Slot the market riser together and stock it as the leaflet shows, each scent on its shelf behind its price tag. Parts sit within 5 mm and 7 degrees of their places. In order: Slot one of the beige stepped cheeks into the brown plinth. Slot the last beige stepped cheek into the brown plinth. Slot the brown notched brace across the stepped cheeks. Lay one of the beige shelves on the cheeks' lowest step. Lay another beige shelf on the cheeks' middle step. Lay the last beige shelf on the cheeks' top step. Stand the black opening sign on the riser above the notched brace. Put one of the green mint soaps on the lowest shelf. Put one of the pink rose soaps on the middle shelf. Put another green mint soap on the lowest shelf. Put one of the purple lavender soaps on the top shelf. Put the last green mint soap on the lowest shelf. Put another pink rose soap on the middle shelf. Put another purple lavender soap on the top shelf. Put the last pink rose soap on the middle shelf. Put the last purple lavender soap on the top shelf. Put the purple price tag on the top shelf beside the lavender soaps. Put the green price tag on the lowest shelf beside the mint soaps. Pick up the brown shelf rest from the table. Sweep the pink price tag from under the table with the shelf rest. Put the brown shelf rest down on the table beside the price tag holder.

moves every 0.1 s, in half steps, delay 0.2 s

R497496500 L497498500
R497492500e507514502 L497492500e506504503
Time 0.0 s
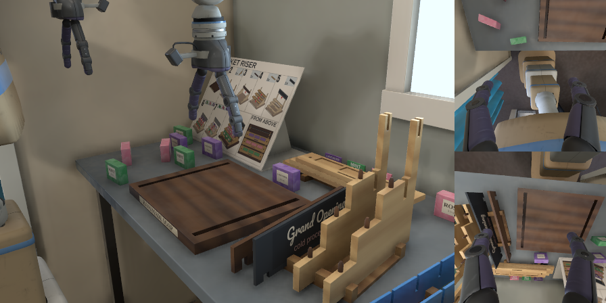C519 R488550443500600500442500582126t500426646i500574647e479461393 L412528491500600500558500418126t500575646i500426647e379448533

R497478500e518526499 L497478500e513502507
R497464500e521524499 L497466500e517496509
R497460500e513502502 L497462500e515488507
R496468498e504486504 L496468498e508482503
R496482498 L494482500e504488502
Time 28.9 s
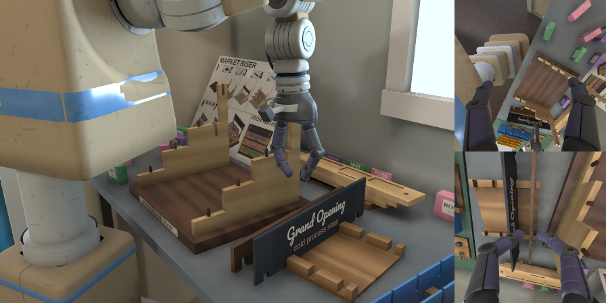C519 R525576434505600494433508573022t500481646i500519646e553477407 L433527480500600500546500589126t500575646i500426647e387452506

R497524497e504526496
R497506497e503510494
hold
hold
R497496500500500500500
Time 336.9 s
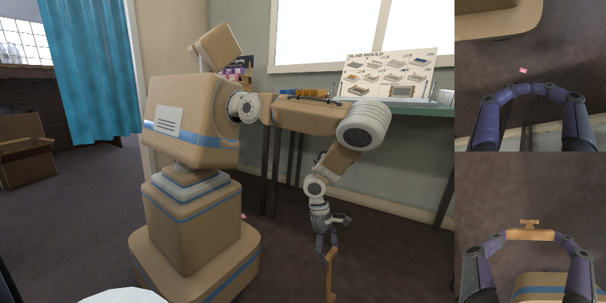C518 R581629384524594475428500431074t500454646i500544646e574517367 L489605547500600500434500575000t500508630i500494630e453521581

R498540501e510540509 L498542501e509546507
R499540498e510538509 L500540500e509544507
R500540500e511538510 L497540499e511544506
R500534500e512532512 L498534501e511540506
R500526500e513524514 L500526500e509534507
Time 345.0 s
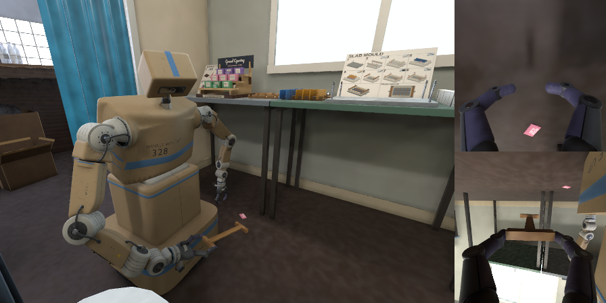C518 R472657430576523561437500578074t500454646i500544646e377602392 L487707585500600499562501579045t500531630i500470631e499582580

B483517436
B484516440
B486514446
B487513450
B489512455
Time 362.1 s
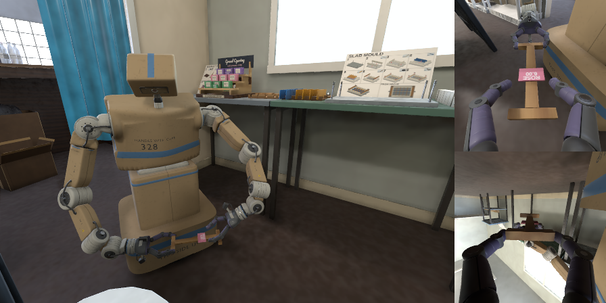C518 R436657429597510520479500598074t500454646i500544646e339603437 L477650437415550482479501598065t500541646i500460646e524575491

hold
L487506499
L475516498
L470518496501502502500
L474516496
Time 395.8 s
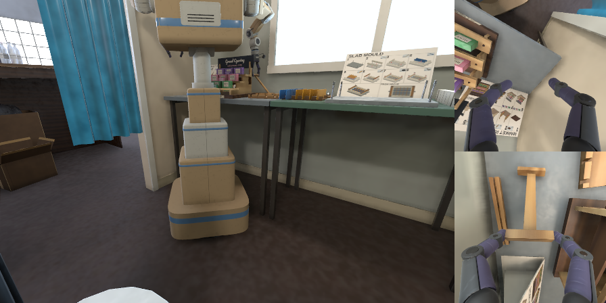C518 R554478691504600497442500419075t500453646i500545647e562383645 L404444655504595531401501510063t500540646i500461646e355360613

R474542516513500514500
R477546512512500517500
R477546512512500517500
R481548511513500516500
R484552509513500516500
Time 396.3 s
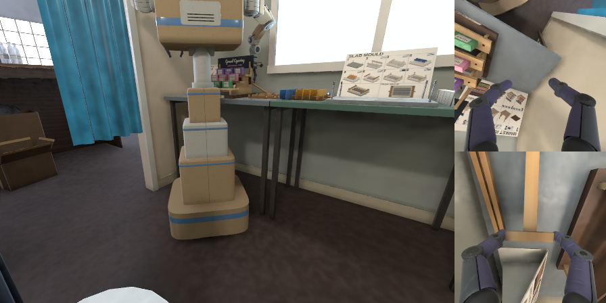C518 R546491696490599506441500419075t500453646i500545647e565394644 L404444655504595531401501510063t500540646i500461646e355360613

R487550506513500514500
R488546503513500514500
R492542501510500513500
R494538501509500511500
R495530498508500508500
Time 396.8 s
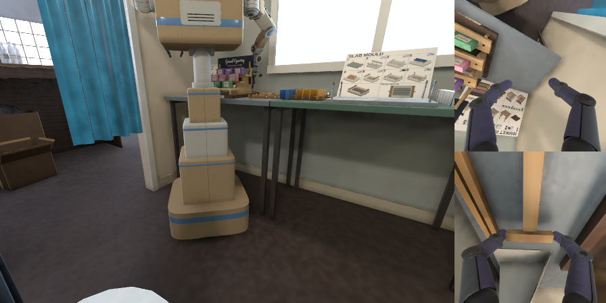C518 R542506699477596517441500419075t500453646i500545647e567404642 L404444655504595531401501510063t500540646i500461646e355360613

R497524497506500508500
R498516496505500507500
R498510496
R498504496503500501500
hold
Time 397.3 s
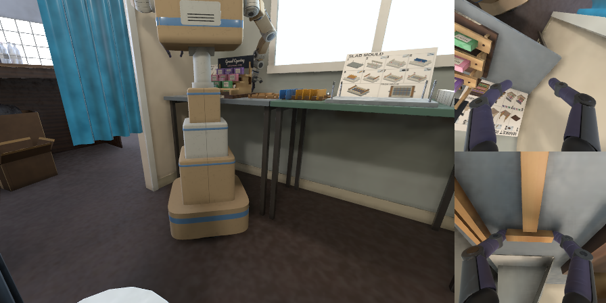C518 R541513700470593521441500419075t500453646i500545647e567412640 L404444655504595531401501510063t500540646i500461646e355360613

hold
R498496496t500506500i500492500
R498494494t500502500i500497500
Rt500499500i500501500
Rt500497500i500503500
Rt500495500i500505500
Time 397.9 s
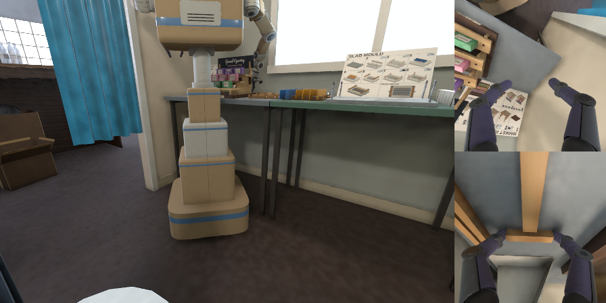C518 R541514699470593522442500419076t500452646i500545647e567412639 L404444655504595531401501510063t500540646i500461646e355360613

R498492496t500495500i500506500
R498478496t500498500
R500460496i500502500
R503444492
R512432488497500497500
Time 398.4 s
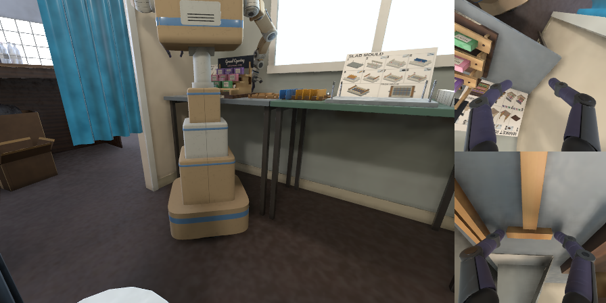C518 R541512699470593522441500419088t500447646i500551647e569411639 L404444655504595531401501510063t500540646i500461646e355360613

R528428475492498492500
R543430464490498487500
R550432459489500485500e524444485
R553432457487500486500e520448487
R553432455487500486500
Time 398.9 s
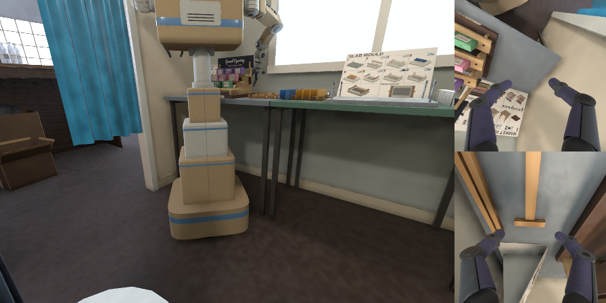C518 R547495695475595519442501419087t500448646i500551647e578399635 L404444655504595531401501510063t500540646i500461646e355360613

R553432455487500486500
R553432455487500484500
R553436455487500484500
R551436458487500486500
R548438460487500486500
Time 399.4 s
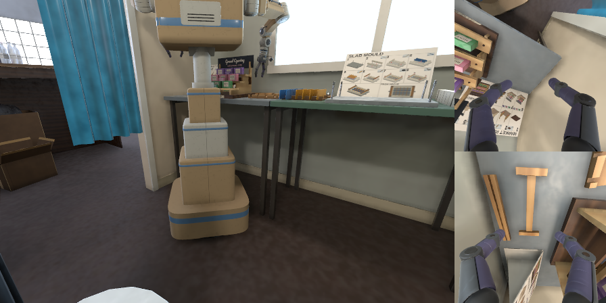C518 R563478683488599509442501419087t500448646i500551647e585387628 L404444655504595531401501510063t500540646i500461646e355360613

R538450466490500487500
R526464475493500490500e497480499
R514478487e493484505
R504490494e492490508
hold
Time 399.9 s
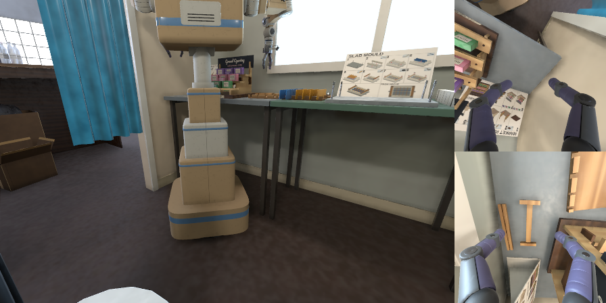C518 R575464674499600501442501419087t500448646i500551647e588381623 L404444655504595531401501510063t500540646i500461646e355360613

hold
hold
hold
R497496497
hold
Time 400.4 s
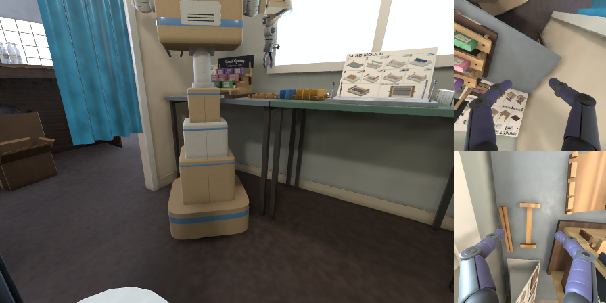C518 R575463674500600500441500419087t500448646i500551647e588379624 L404444655504595531401501510063t500540646i500461646e355360613

hold
hold
hold
hold
hold
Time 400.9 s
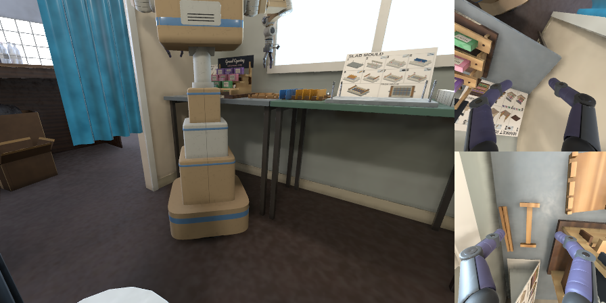C518 R575463674500600500441500419087t500448646i500551647e588379624 L404444655504595531401501510063t500540646i500461646e355360613

done
